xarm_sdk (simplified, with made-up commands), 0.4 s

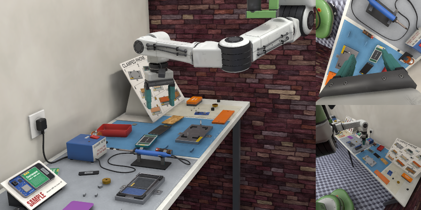R 776 203 1002, 0 0 -100, 78 62 0, 77. Base. Camera 195 1702 1448, 35 -90 -27, -93 -36 -4
arm.set_servo_cartesian([776.3, 203.1, 1002.3, -179.8, -0.1, 128.5])
arm.set_gripper_position(696)
base.move(0.0, 0.0, 0.0)

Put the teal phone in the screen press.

arm.set_servo_cartesian([851.0, 168.0, 929.0, -180.3, 0.1, 99.4])
base.move(0.1, 0.0, 0.0)
